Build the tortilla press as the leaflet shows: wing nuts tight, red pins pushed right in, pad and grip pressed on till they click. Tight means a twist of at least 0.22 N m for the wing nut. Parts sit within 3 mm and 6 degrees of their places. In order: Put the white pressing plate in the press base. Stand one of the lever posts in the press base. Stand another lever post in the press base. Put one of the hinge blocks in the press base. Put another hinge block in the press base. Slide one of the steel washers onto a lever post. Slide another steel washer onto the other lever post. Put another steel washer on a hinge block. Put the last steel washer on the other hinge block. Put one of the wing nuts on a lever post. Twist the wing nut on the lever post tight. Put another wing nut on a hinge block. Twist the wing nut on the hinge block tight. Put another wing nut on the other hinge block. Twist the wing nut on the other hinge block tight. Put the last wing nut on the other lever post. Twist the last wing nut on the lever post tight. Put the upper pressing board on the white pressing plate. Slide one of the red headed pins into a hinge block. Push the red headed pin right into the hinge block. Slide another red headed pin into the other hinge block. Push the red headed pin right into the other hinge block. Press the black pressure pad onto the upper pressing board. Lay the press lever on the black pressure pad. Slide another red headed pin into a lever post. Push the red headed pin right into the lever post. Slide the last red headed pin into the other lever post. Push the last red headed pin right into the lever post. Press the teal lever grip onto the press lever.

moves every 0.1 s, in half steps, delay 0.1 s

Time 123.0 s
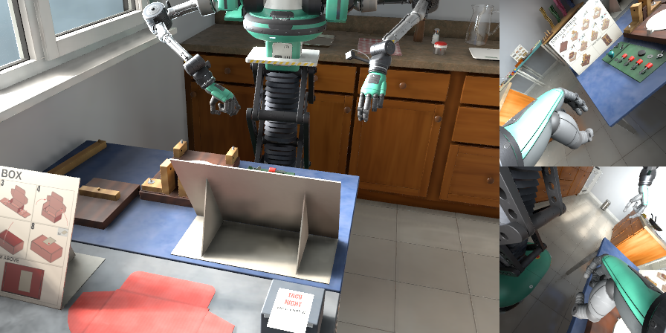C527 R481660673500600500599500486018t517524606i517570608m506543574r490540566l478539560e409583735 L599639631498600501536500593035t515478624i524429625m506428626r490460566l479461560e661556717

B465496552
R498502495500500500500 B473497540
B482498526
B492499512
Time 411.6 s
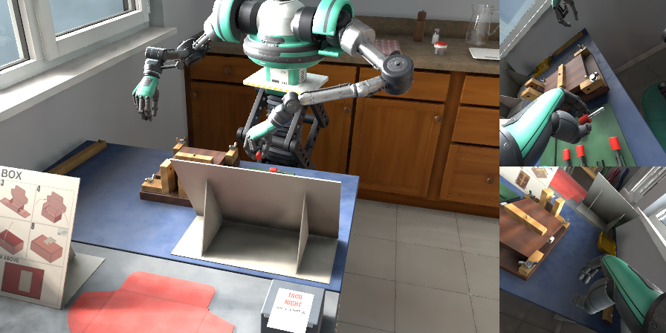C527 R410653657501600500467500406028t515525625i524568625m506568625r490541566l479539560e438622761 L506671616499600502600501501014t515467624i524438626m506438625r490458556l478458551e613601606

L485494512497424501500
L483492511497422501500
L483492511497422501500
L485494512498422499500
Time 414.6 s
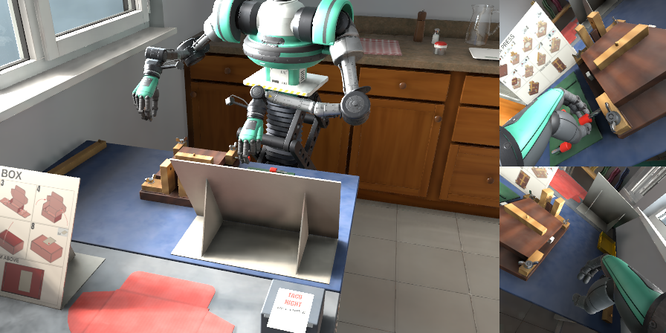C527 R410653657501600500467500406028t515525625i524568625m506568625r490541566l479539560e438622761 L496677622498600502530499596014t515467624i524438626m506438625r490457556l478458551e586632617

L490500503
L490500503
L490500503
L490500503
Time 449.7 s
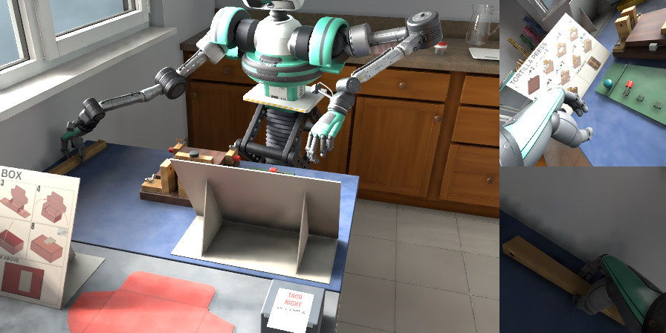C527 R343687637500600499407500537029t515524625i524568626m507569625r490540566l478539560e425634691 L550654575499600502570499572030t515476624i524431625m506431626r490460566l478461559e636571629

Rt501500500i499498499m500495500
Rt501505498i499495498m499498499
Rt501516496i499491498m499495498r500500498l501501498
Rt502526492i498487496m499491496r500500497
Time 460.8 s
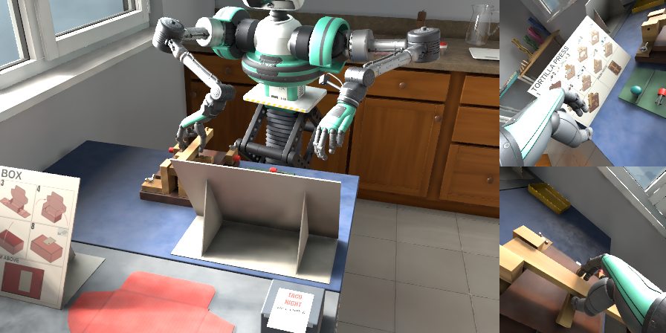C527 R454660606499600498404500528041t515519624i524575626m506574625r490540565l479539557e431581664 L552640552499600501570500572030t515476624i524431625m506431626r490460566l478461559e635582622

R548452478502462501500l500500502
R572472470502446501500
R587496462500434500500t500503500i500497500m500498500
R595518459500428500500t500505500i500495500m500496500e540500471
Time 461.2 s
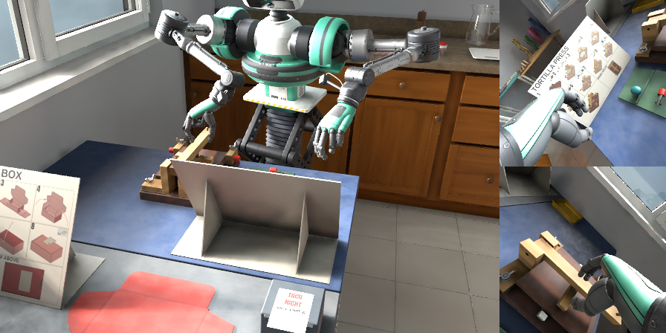C527 R466652601500600499400499497040t515519624i523574626m506574625r490540566l478539559e437577660 L552640552499600501570500572030t515476624i524431625m506431626r490460566l478461559e635582622

R595532459500426500500t500505500i500495500m500496500e539502473
R595540459500424500500t500504500i500496500m500496500e536512475
R597544459501424498500t500506499i500497499r500500499e536520475
R597546459501426498500t500501500i500499500r500501500e538522475
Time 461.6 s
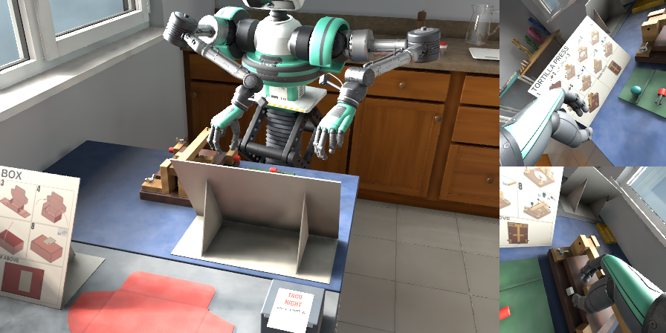C527 R486659592500600500417499445029t515525624i523568626m506569625r490540566l478539559e446579654 L552640552499600501570500572030t515476624i524431625m506431626r490460566l478461559e635582622

R593548458500428500500t500505499i500497499m500498499r500500499e531538479
R585558462498434499500t500499500i500501500m500499500r500500501e516572484
R572566470498444499500e507594492
R545562480498462499500e505586498
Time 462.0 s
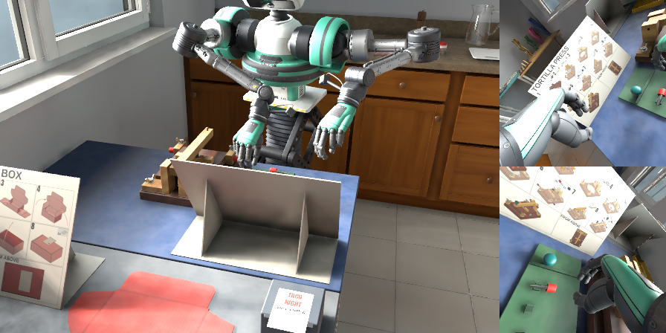C527 R505670584499600501454500411024t515528624i523567625m506567625r490540566l478539559e451592650 L552640552499600501570500572030t515476624i524431625m506431626r490460566l478461559e635582622

R523548489499480497500e501566503
R510532497e498546506
R502518501e496530505
R498508499498500499500
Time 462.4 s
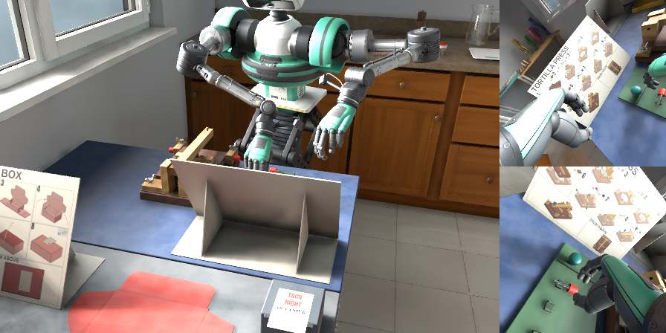C527 R511679582500600501467501406026t515526624i523568625m506567625r490540567l478539559e451603651 L552640552499600501570500572030t515476624i524431625m506431626r490460566l478461559e635581622

hold
hold
hold
hold
R502506501500488500500e489514509
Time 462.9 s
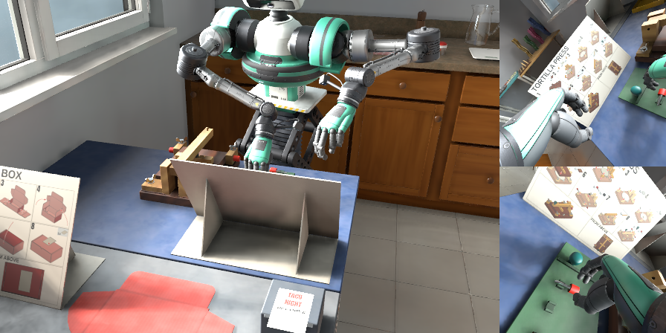C527 R510680582500600500467500406026t515526624i523568625m506567625r490540567l478539559e451603651 L552640552499600501570500572030t515476624i524431625m506431626r490460566l478461559e635582622

R502512501500476500500e480526514
R500522500500480500500
R498530499500490500500
R500526500500496500500
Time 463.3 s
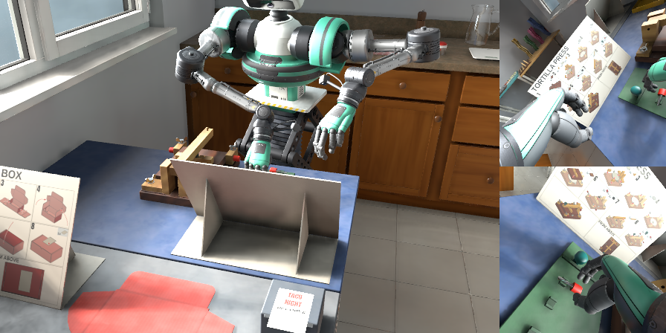C527 R510684582500600500479500402026t515526624i523568625m506567625r490540567l478539559e449608653 L552640552499600501570500572030t515476624i524431625m506431626r490460566l478461559e635582622

R502514501
R499506502
R499502502
hold
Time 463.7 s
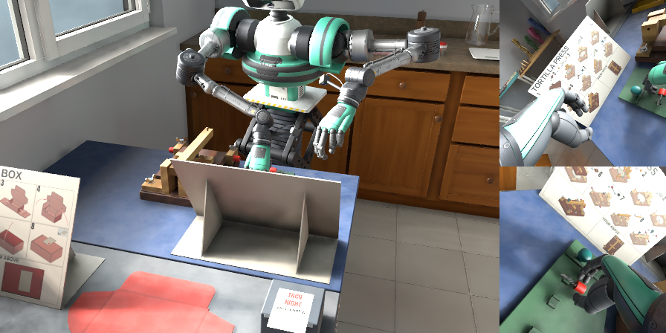C527 R510686582499600500480500402026t515526624i523568625m506567625r490540567l478539559e449609653 L552640552499600501570500572030t515476624i524431625m506431626r490460566l478461559e635582622

Rt500501500i500499500m500498500
Rt500504500i500496500m500496500
Rm500496500
Ri500496500m500496500
Rt500503500i500496500m500496500
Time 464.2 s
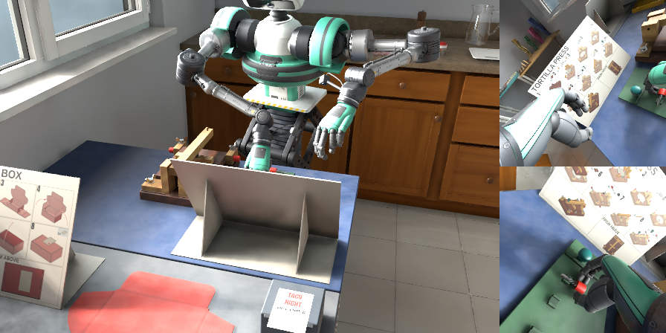C527 R510686582500600500480500402019t515530624i523564625m506564625r490540567l478539559e449609653 L552640552499600501570500572030t515476624i524431625m506431626r490460566l478461559e635582622

Ri500496500m500495500
Rt500498500i500498500m500501500
Rt500507498i500498499m500497498r500500499
Rt501516495i499495498m499494497r500500497l501500498
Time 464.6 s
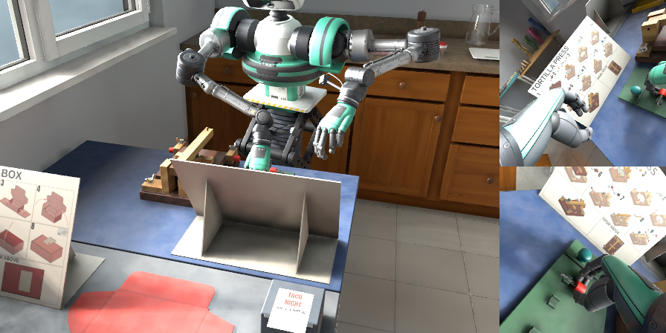C527 R510686582500600500480500402018t515529624i524562625m506562625r490540567l478539559e449609653 L552640552499600501570500572030t515476624i524431625m506431626r490460566l478461559e635582622

Rt502522493i499492497m499490496
Rt502519494i499491497r500500497l501501497
Rt502519494r500500497
Ri498491497r500500497l500500498
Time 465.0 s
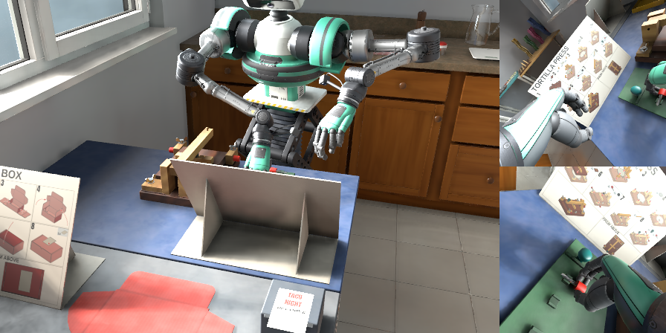C527 R510686582500600500480500402015t515532624i524562625m506561625r490540563l479540556e449609653 L552640552499600501570500572030t515476624i524431625m506431626r490460566l478461559e635582622

Rr500500497l500500498
Rr500500497l500500498
R500494500
R498472499r500501497l500501498
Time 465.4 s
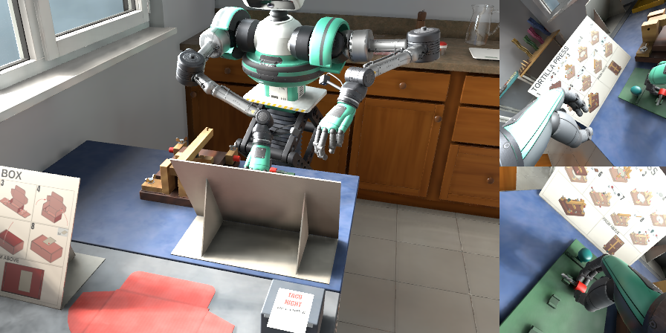C527 R511686582500600500480500402015t515532624i523562625m506561625r490540559l479540554e449609653 L552640552499600501570500572030t515476624i524431625m506431626r490460566l478461559e635582622

R494446498
R479420499e470454507
R460402501r500501499l500501499e457442515
R430406499500502500500e441446528
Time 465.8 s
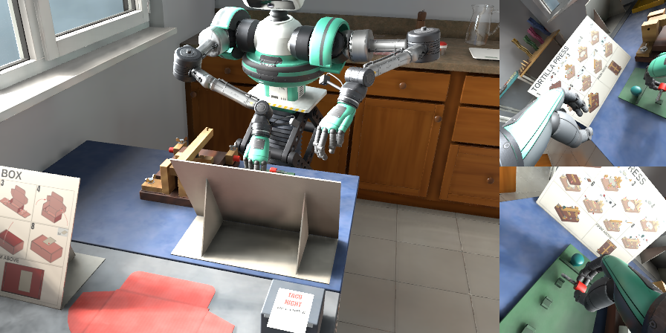C527 R507673582500600500480500402014t515532624i523562625m506561625r490541557l478541552e443600655 L552640552499600501570500572030t515476624i524431625m506431626r490460566l478461559e635581622

R407422500500504500500e433456540
R391440498r499501499e432464549
R382452497500502500500e437472552
R380462497500504500500e442478556
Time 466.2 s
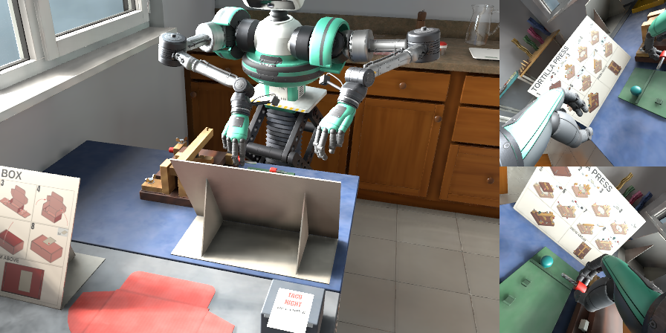C527 R487658581499600499478499402014t515532624i523562625m506561625r490542556l478542551e429592665 L552640552499600501570500572030t515476624i524431625m506431626r490460566l478461559e635581622

R380468499e449484556
R378470498502504501500e456486554
R378470498502504501500e460490554
R378472498500504500500e465492551
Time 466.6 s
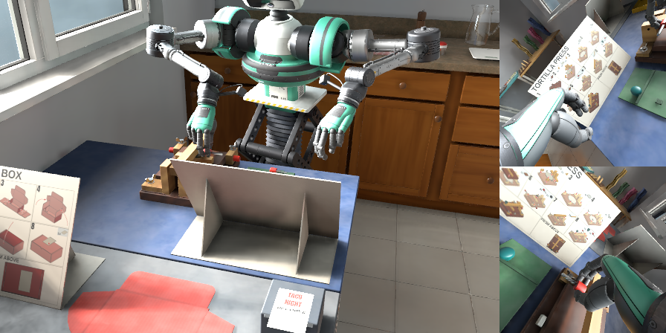C527 R461651581499600500475500403014t515532624i523562625m506561625r490542556l478542551e419589677 L552640552499600501570500572030t515476624i524431625m506431626r490460566l478461559e635581622

R378476498500504500500e471494547
R379484496500504500500e479500537
R382500497500504500500e484502533
R399532499500504500500
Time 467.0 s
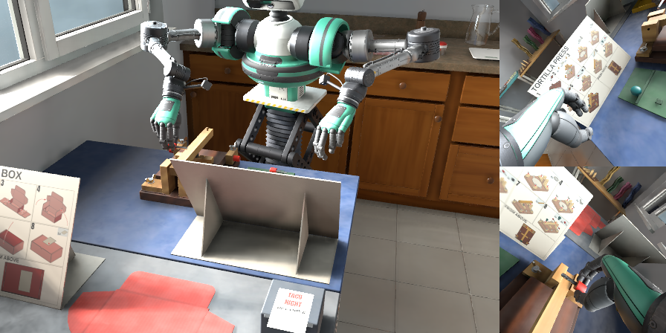C527 R435647580500600500473500404014t515532624i523562625m506561625r490542556l478542551e414589685 L552640552499600501570500572030t515476624i524431625m506431626r490460566l478461559e635581622

R422554500
R453566501
R479558499t501518494r500501500
R496540499
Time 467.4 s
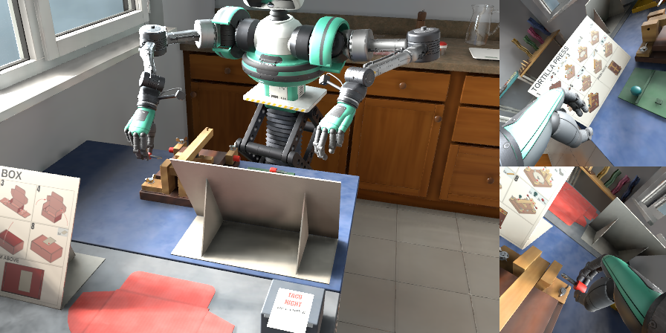C527 R420658579500600500472500404014t515532624i523562625m506561625r490542556l478542551e413595686 L552640552499600501570500572030t515476624i524431625m506431626r490460566l478461559e635581622

R500520500
R502508501
R502502501
hold
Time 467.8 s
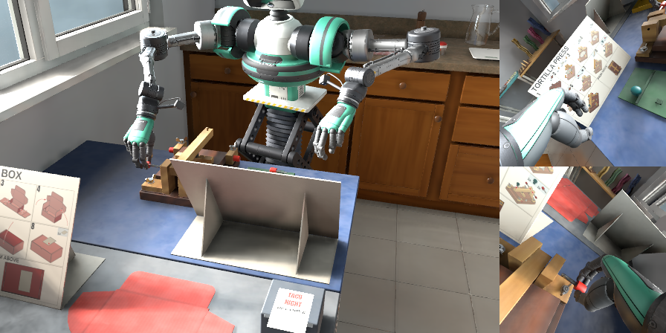C527 R420662579500600500472500404014t515532624i523562625m506561625r490543556l478542551e413596686 L552640552499600501570500572030t515476624i524431625m506431626r490460566l478461559e635581622

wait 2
R502498501
R504500499
R505500498500498500500
R507502498
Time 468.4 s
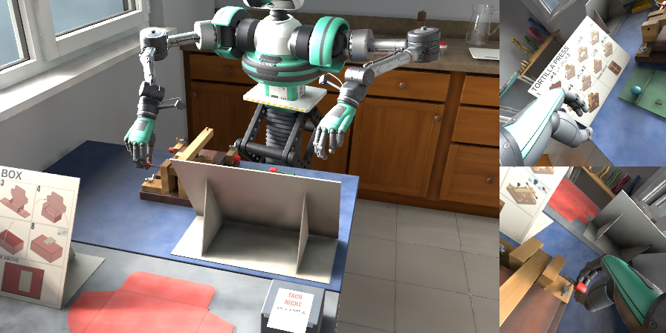C527 R421662579500600500472500404014t515532624i523562625m506561625r490543556l478542551e414597685 L552640552499600501570500572030t515476624i524431625m506431626r490460566l478461559e635581622

R507500498500498500500
R506500500
R504498499
R505498498
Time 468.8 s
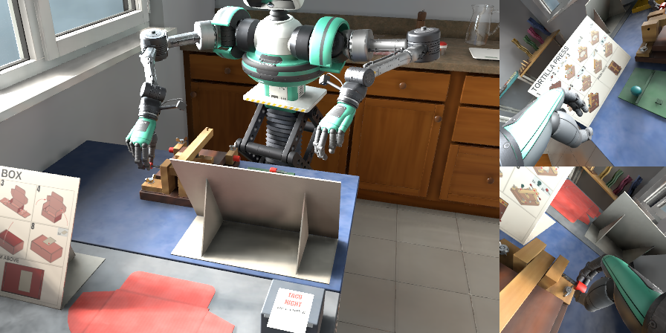C527 R422663579499600500473500404014t515532624i523562625m506561625r490543556l478542551e414597685 L552640552499600501570500572030t515476624i524431625m506431626r490460566l478461559e635581622

R505498498
R506500500
R506500500
R507500498t500518494
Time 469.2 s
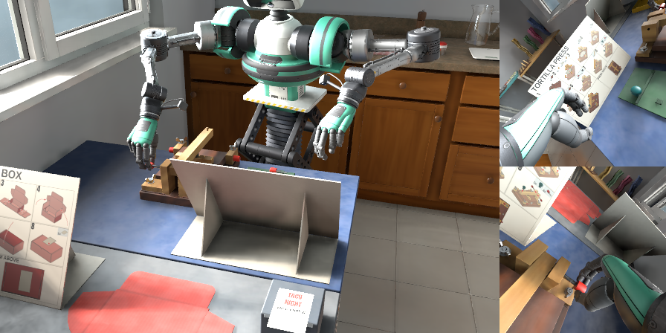C527 R423663579500600500473500404014t515532624i523562625m506561625r490543556l478542551e414597684 L552640552499600501570500572030t515476624i524431625m506431626r490460566l478461559e635581622

R507498498
R508498496
R510498497
R511500498
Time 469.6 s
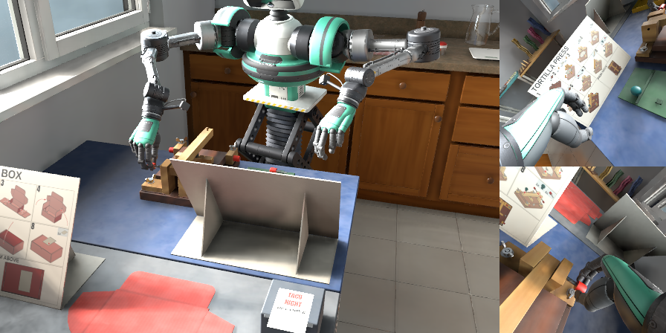C527 R425662578499600500473500404014t515532624i523562625m506561625r490543556l478542551e415597684 L552640552499600501570500572030t515476624i524431625m506431626r490460566l478461559e635581622

R511500498
R510500497
R510500497e503492492
R511498498
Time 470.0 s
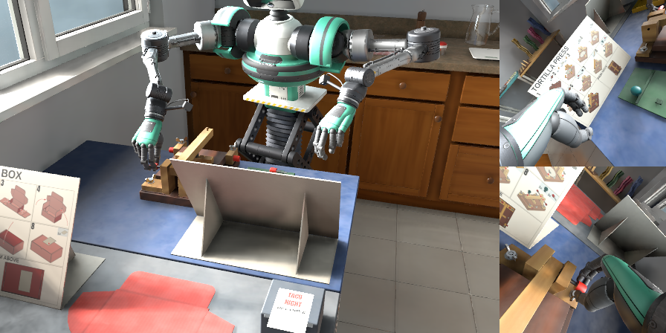C527 R427663577500600500473500404014t515532624i523562625m506561625r490543556l478542551e415596682 L552640552499600501570500572030t515476624i524431625m506431626r490460566l478461559e635581622

R511498498
R510498497
R510500497
R511500498
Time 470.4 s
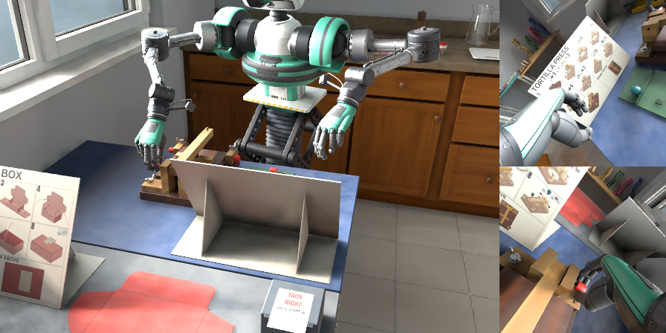C527 R429662577499600500473500404014t514532624i523562625m506561625r490543556l478542551e416596681 L552640552499600501570500572030t515476624i524431625m506431626r490460566l478461559e635581622

R509500499
hold
hold
Rt500509497i500495498m500495498
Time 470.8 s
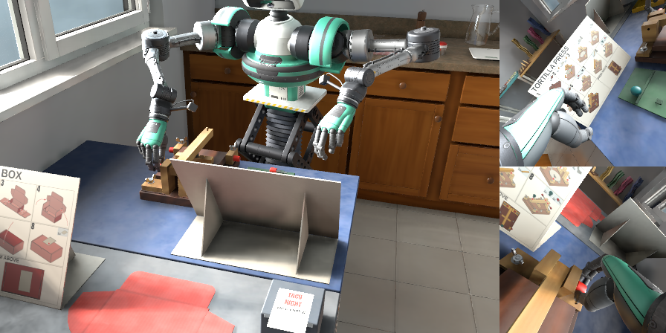C527 R430663576500600500473500404014t514532624i523562625m506561625r490543556l478542551e416596681 L552640552499600501570500572030t515476624i524431625m506431626r490460566l478461559e635581622

Rt499500500i500499500m500499500
Rt500499500i500501500m500501500
Rt500499500i500502500m500502500
Rt500499500i500503500m500502500
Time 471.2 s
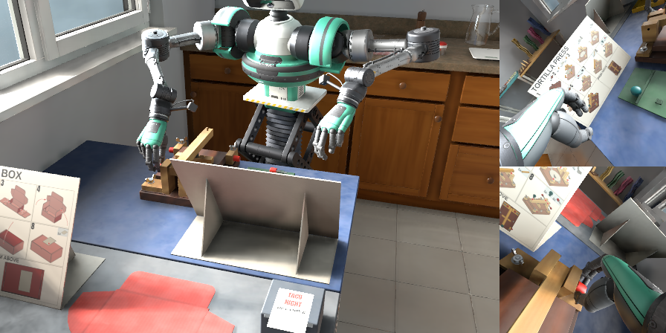C527 R430663576500600500473500404018t514529624i523563625m506563625r490543556l478542551e416596681 L552640552499600501570500572030t515476624i524431625m506431626r490460566l478461559e635582622

R503498499t500498500i500503500m500503500
Rt500496500i501506500m500505500r500498503l501498502
Rt501496500i501507500m500505500r500497504l500499503
Ri502506500r500498506l500498505
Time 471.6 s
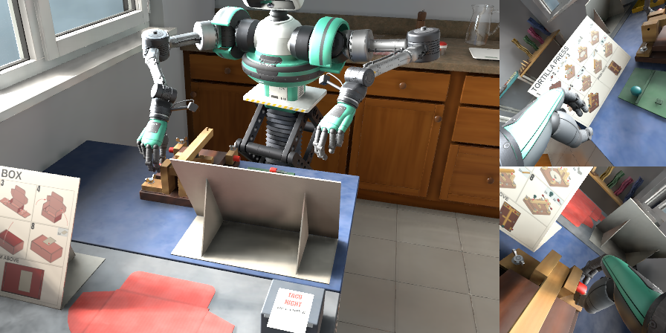C527 R431663576500600500473500404027t514526624i523569625m506568625r490541559l478541553e416596681 L552640552499600501570500572030t515476624i524431625m506431626r490460566l478461559e635582622

Ri501505501
R490500503i501503501l500500503
R476500509i501502501r500500502l501500502
R467500503i500499500r500500502
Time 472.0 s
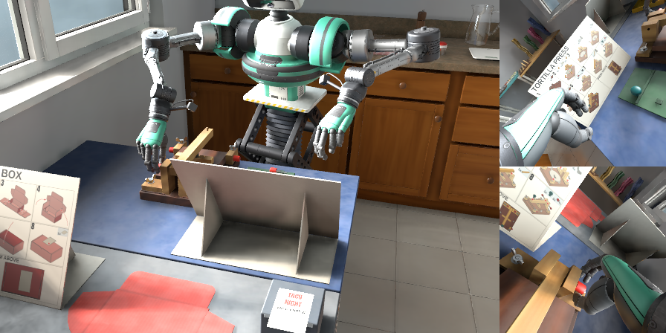C527 R429663577500600500473500404031t515525624i524573626m506569625r490540563l478540557e415596682 L552640552499600501570500572030t515476624i524431625m506431626r490460566l478461559e635582622

R468500489i500497500r500500502l501500501
R480500478r500500502l500500501
R493500477i500498500
R505500480
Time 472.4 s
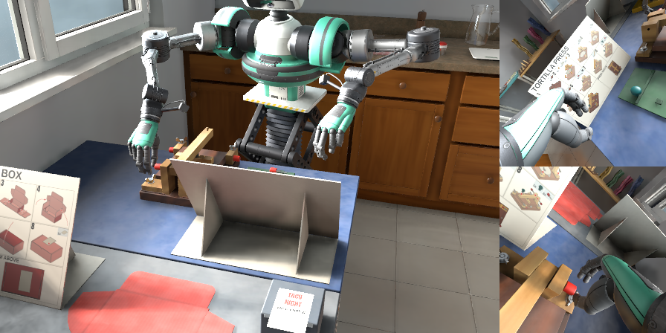C527 R424663573500600500473500404030t515525624i524570626m506569625r490540566l478540559e417597679 L552640552499600501570500572030t515476624i524431625m506431626r490460566l478461559e635582622

R510500489499500502500l501499501
R512498496
R510498497
hold
